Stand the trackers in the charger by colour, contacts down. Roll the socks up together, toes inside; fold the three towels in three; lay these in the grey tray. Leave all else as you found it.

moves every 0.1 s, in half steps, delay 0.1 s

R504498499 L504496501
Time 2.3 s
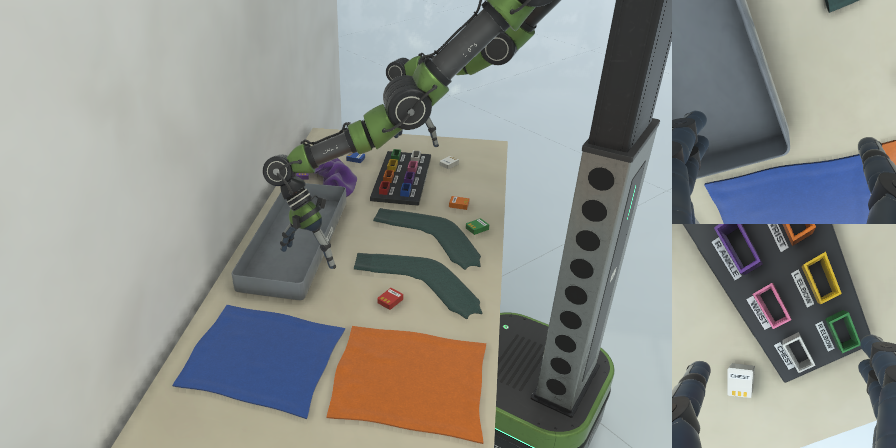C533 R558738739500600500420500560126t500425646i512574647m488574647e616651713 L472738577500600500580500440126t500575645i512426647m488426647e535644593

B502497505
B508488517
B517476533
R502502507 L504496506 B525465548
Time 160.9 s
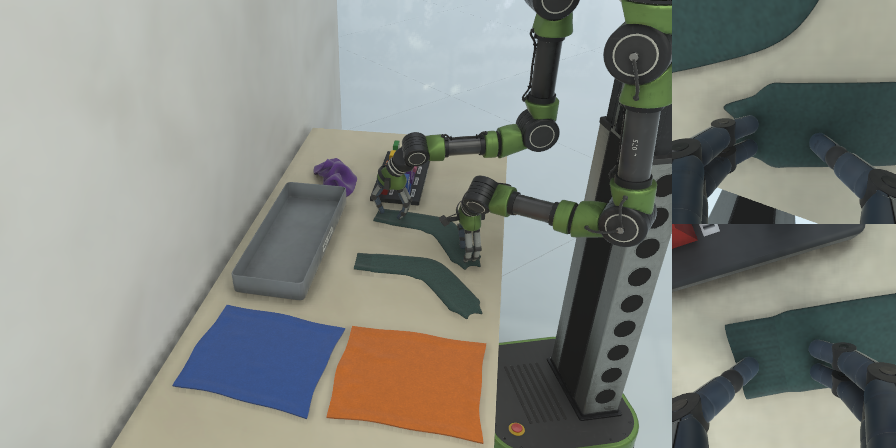C533 R531762662500600500592500461044t500469646i512530647m488530647e633694657 L580762608500600500486500599045t500531645i512470647m488470647e652694540

hold
R502502501 L502502501
hold
hold
L503500499
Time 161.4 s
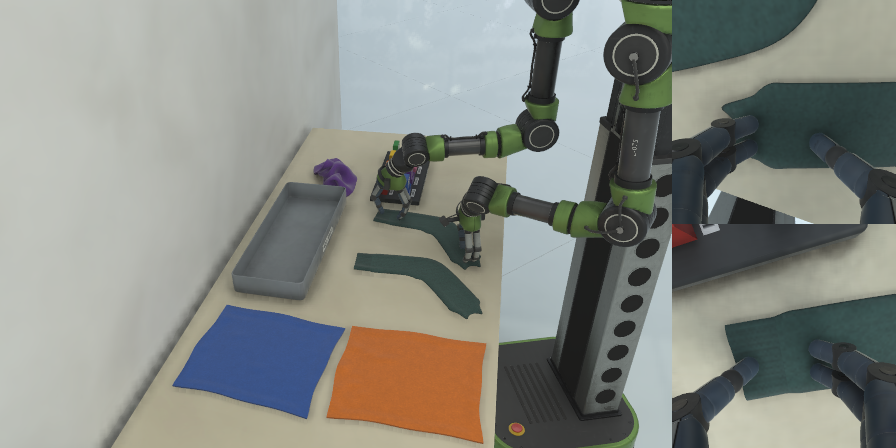C533 R531762662500600499592500461044t500469646i512530647m488530647e633694657 L580762608500600500486500599045t500531645i512470647m488470647e652694540

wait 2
L503500499
R503502499 L502504501
hold
L502504501
R500502500
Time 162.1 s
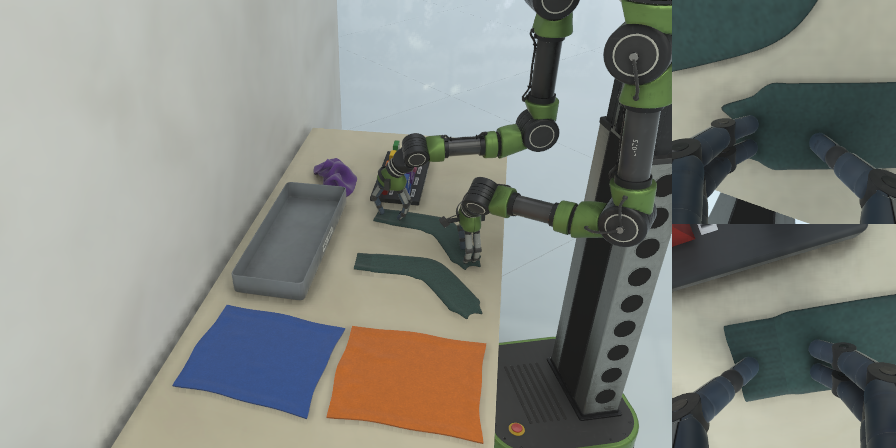C533 R531763662500600500592500461044t500469646i512530647m488530647e633694657 L580763608500600500486500599045t500531645i512470647m488470647e652694540

L503504499
R502502501
R502502501 L503504499
hold
R503504499 L502506501i500501499m500500499
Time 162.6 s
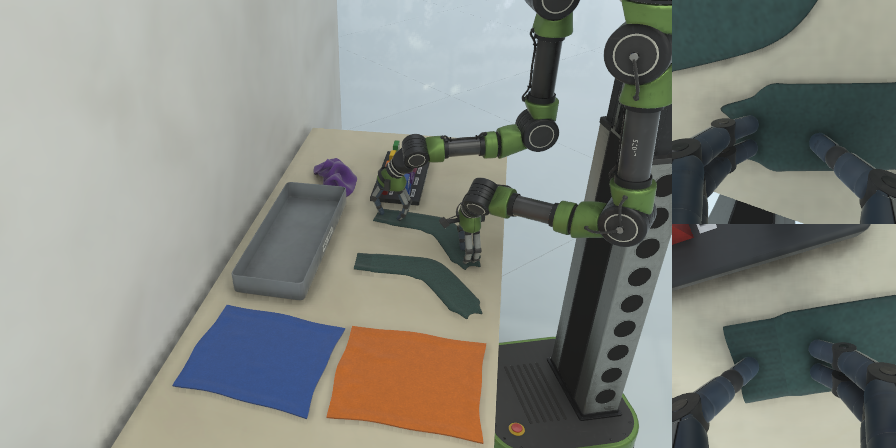C533 R531763662500600499592500461044t500469646i512530647m488530647e633694657 L580763608500600500486500599044t500531645i512470647m488470647e651694541

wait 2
Ri500501500
hold
Li500500501m500501501
Lt500501501
Ri500501501
Rt500504500i500497501m500496501 Lt500497501i500503501m500504501
R504504499t500505500i500496501 L502504501t500495500i500505500m500505500
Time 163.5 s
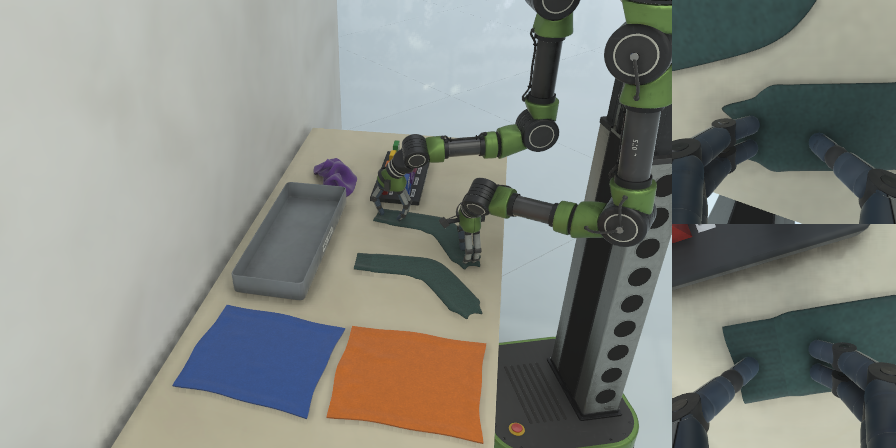C533 R531763662500600499592500461043t500469646i512530646m488530646e633694657 L580763608500600500486500599043t500531646i512471646m488470647e651694541

R507504498t500505500i500495500m500495500 L501506503t500495500m500505500
R507504498t500505500i500495500m500494500 L501506504t500494500i500505500m500506500
R507504498t500505500i500495500m500494500 L502506507t500495500i500505500m500505500
R507504498t500505500i500495500m500495500 L502506507t500495500i500505500m500505500
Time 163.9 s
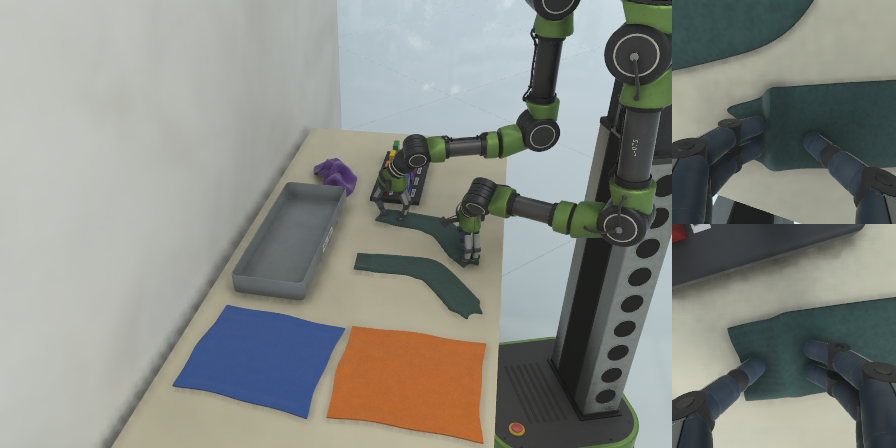C533 R532763662500600499592500461032t500475646i512525647m488525647e633694657 L580763609500600500486499599032t500525646i512476647m488476647e651694541

R509504497t500505500i500495500m500495500 L502506507t500495500i500505500m500505500
R509504497t500505500i500495500m500495500 L502506507t500495500i500505500m500505500
R511504497t500505500i500495500m500495500 L500506506t500495500i500504500m500505500
R511504497t500505500i500496500m500495500 L500506506t500495500i500504500m500505500
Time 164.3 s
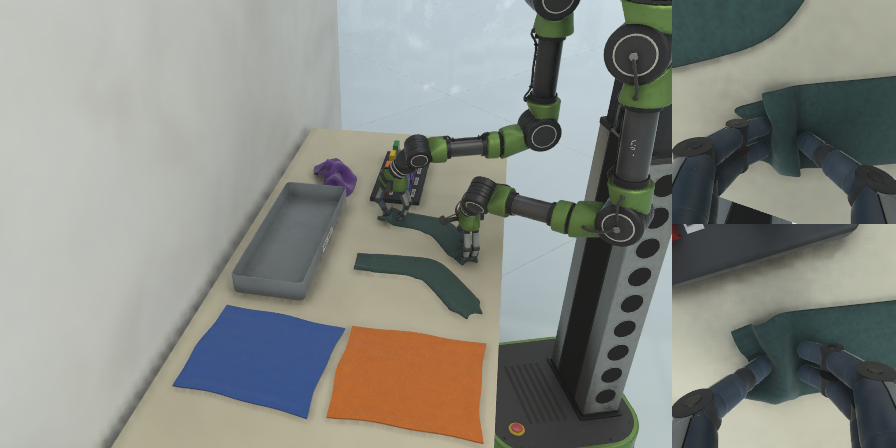C533 R533763661500600499592500461021t500481646i512519646m488519646e634694657 L580763610500600501486499599021t500519645i512482646m488482646e650694541

R511506497t500505500i500496500m500495500 L500506506t500495500i500504500m500505500
R509506497t500505500i500496500m500496500 L502506507t500496500i500504500m500504500
R509504497t500505500i500496500m500496500 L502506507t500496500i500504500m500504500
Rt500505500i500496501m500496501 Lt500496500i500504500m500504500
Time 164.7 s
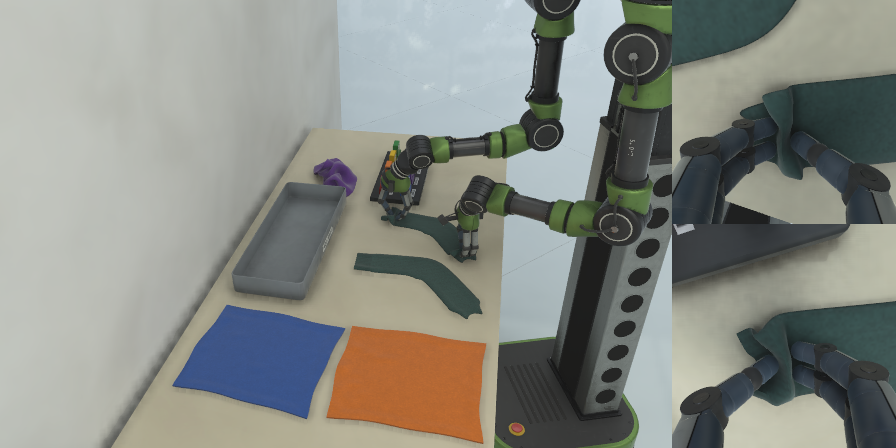C533 R534764661500600499592500461010t500487645i512514646m488514646e636694657 L579763611500600501486499599010t500514645i512486646m488487646e649694542

Rt500505500m500496501 Lt500496500i500504500m500504500
R504506499t500505500i500496500m500496500 Lt500496501i500504501m500504501
Rt500505500i500495500m500495500 Lt500496501i500504501m500504501
R502504501t500505500m500495500 Lt500496500i500504500m500504500
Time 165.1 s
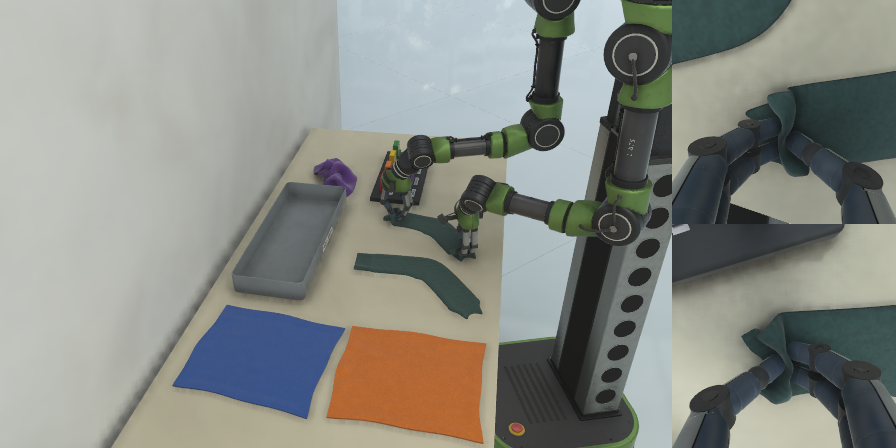C533 R535763661500600499592500461000t500492646i512511646m488509647e636694657 L579763612500600501486499599002t500510645i512490647m488491647e649694542

Rt500501500i500495500m500495500 Lt500499500i500506500m500506500
R502506501t500501499i500494500m500494500 Li500506499m500506499
Ri500493499m500498499 Li500507499m500507499
Ri500496499 Lt500498499i500505499m500502499
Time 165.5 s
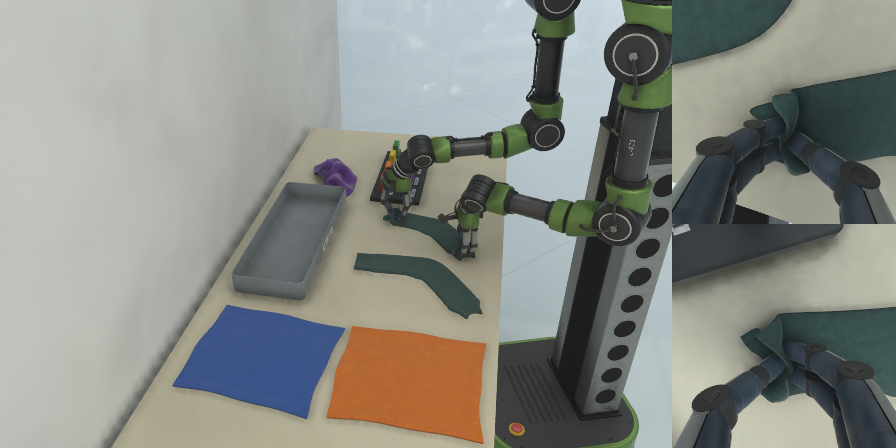C533 R535763660500600499592500461000t500491647i512508648m488507648e636694657 L579763612500600501486499599000t500510646i512493647m488494647e649694542

Rt500511495i500493496m500492496 Lt500490496i500507497m500508497
Rt500519491i500488494m500486494 Lt500482491i500513493m500514493
Rt500524486i500483491m500482491 L503506499t500477487i500517490m500518490
Rt500523487i500483492
Lt500478488i500516492m500517491
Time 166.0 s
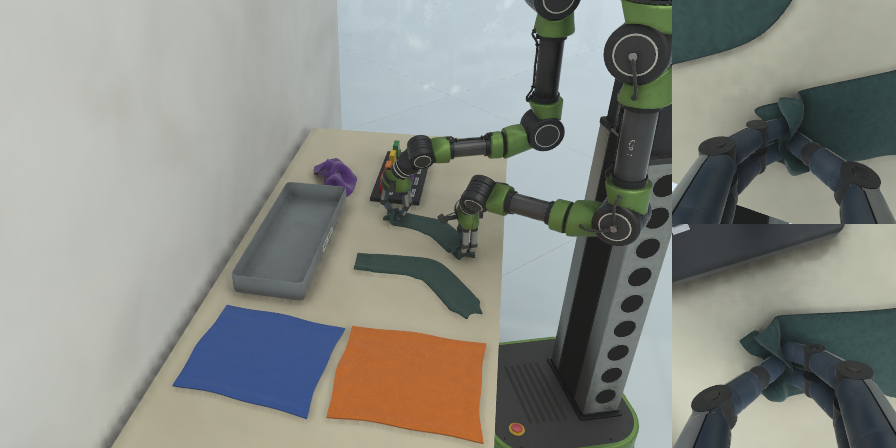C533 R535763661500600499592500461000t500493646i512507646m488506646e636694657 L579763612500600501486499599000t500509645i512496646m488496647e649694542

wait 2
R502500501 L503500499
R503494499 L501494498
R501480496 L502480494
R501464490 L503466490
R500454479500498500500 L504454482
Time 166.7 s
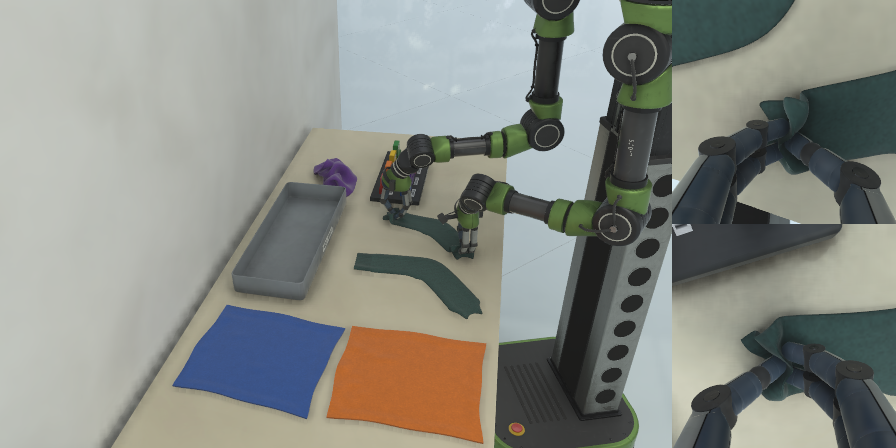C533 R535762660500600499592500460000t500493645i512507646m488506646e637694657 L579762611500600500486500599000t500509645i512496646m488495647e649694542

R500450468 L504450474500498500500
R499452458500496500500 L505454466498496499500
R497458451500496500500 L505460459
R495464444500494500500 L504466455500494500500
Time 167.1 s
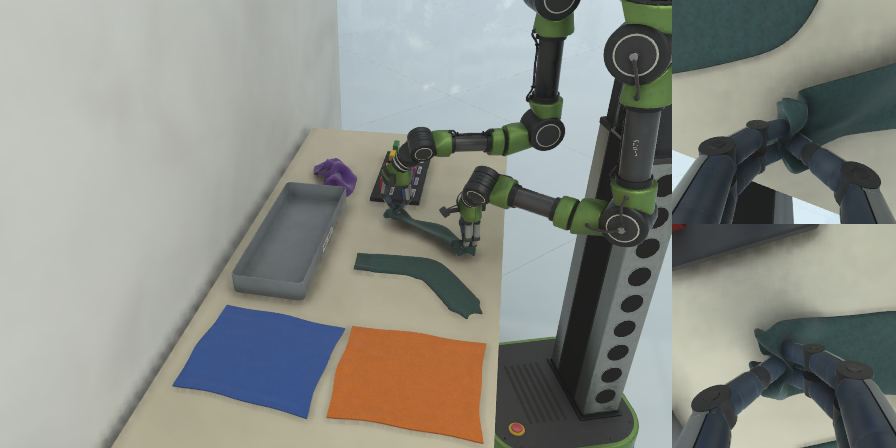C533 R535755656500600500592500462000t500493645i512507646m488506646e637694658 L580755608500600500486500599000t500509645i512496646m488495647e652694540

R494470441500494500500 L503470451500494500500
R492474439500494500500 L504476449500494500500
R491478436500494500500 L504478449500494500500
R491484436500494500500 L502484448498492499500
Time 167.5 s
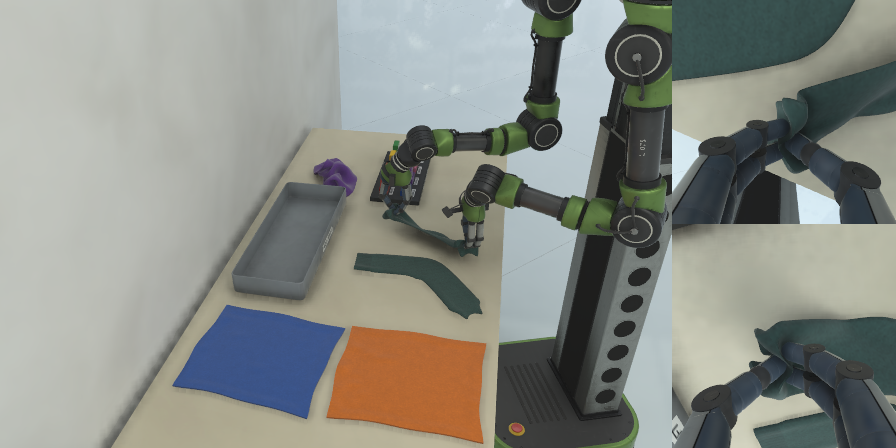C533 R533749646500600500594500465000t500493645i512507646m488506646e634694658 L580749599500600500482500598000t500509645i512496646m488495647e657693538

R491486436500494500500 L500486448498492499500
R489488436500492500500 L500488448499492502500
R489490436500492500500 L499490445499494502500
R487492435498492499500 L496492446499494502500
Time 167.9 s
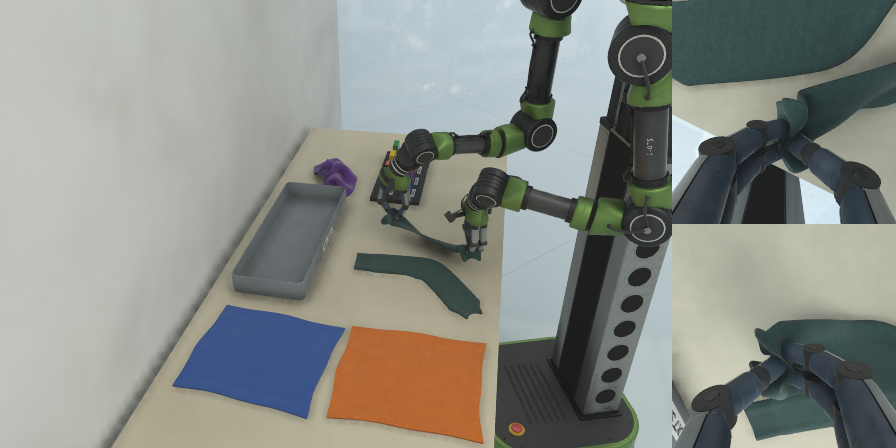C533 R531747635500600501595500469000t500493645i512507646m488506646e630695657 L580747591500600500478500598000t500509645i512496646m488495647e662692538

R487492435498494499500 L496494446498494499500
R487496437498494499500 L494496446498494499500
R484496438500494500500 L492496445500494500500
R482498439500494500500 L490498446500494500500
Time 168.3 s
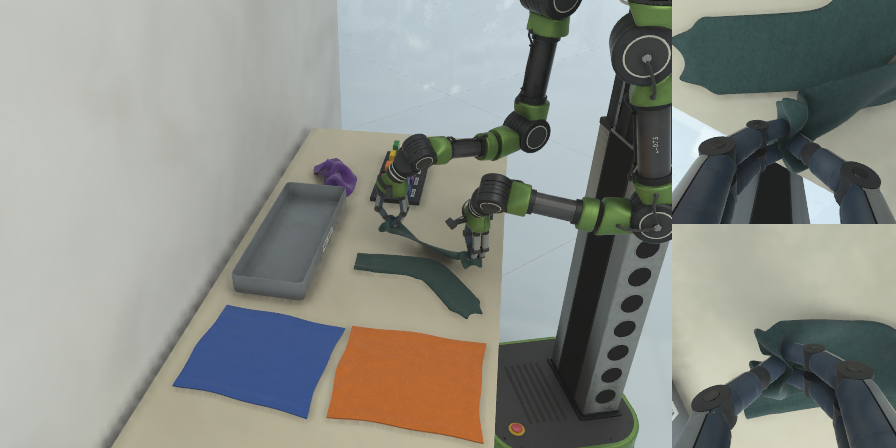C533 R529746624500600500596500472000t500493645i512507646m488506646e625694655 L579746581500600500475500597000t500509645i512496646m488495647e666691540

R479498441500494500500 L487500448500494500500
R480500445 L486502453
R481500454 L486502460
R484500463 L486502466498498499500
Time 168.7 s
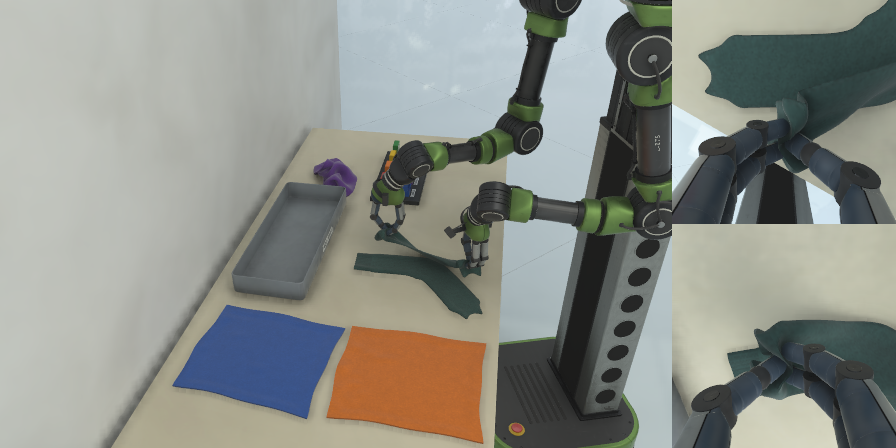C533 R525746615500600500597500475000t500493645i512507646m488506646e619694651 L576746573500600501472499596000t500509645i512496646m488495647e667691543

R486500472 L488500473
R489500482499498502500 L489500482
R494500487 L493500489
hold
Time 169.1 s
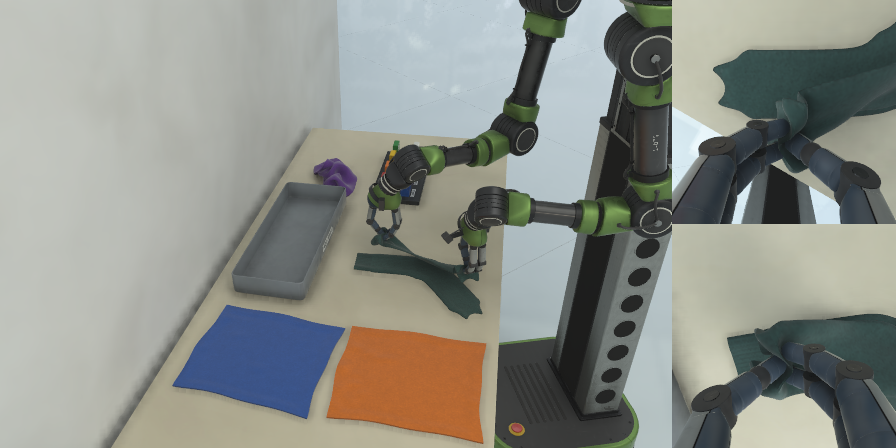C533 R522747610500600500597500476000t500493645i512507646m488506646e615693649 L574747569500600500471500596000t500509645i512496646m488495647e665692545

hold
hold
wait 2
R500502500 L501502498
R497506497 L497506495
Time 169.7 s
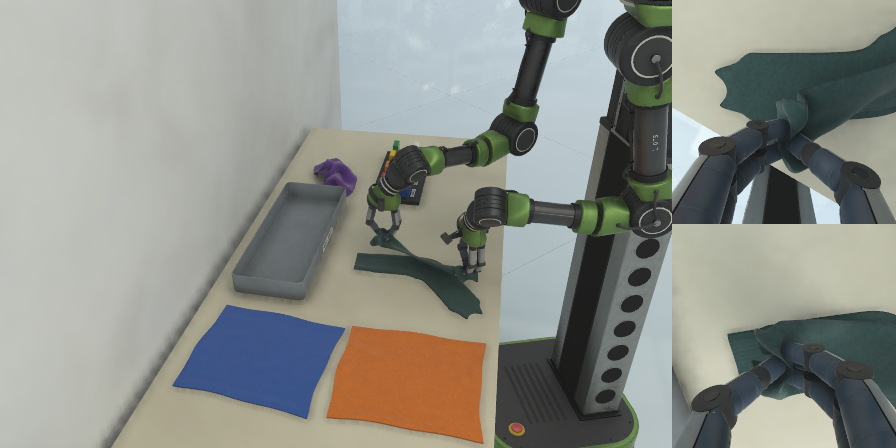C533 R522747609500600500597500476000t500493645i512507646m488506646e614693648 L573747568500600500471500596000t500509645i512496646m488495647e665692546

R492514491 L495514490
R490520486 L492522487
R488528484 L488528484
R488534484498500499500 L488534484
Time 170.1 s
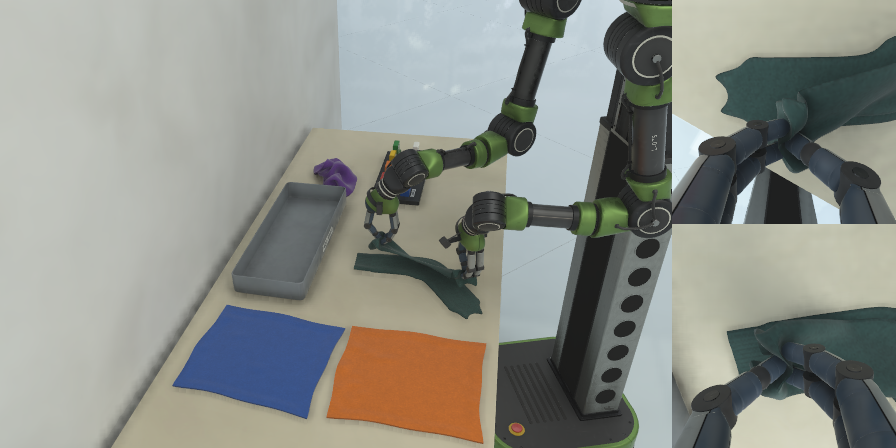C533 R521749608500600500597500476000t500493645i512507646m488506646e613693647 L573749567500600500471500596000t500509645i512496646m488495647e664692546

R488538486 L488536486501500503500
R490540486 L491540489
R493540489 L493540489
R494538492 L496540492
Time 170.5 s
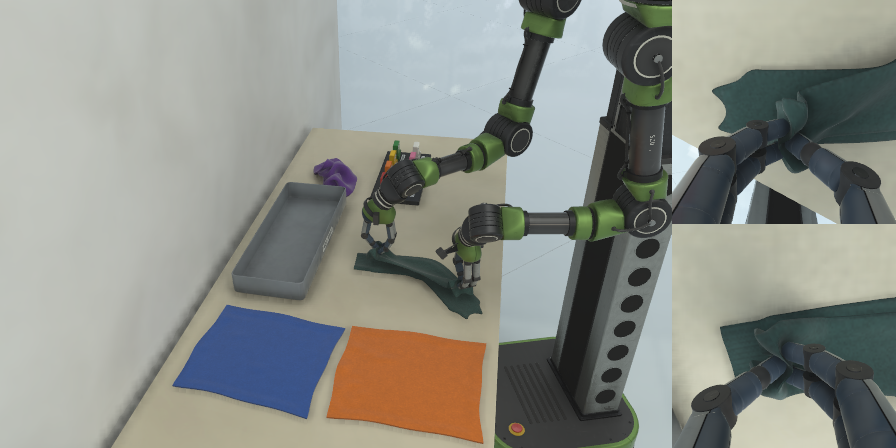C533 R519756605500600499597500476000t500493645i512507646m488506646e610692646 L570756564500600500471499596000t500509645i512496646m488495647e662692547

R497534495 L497534495
R499528497 L499528497
R500520500 L501520498
R502514501500502500500 L500514500
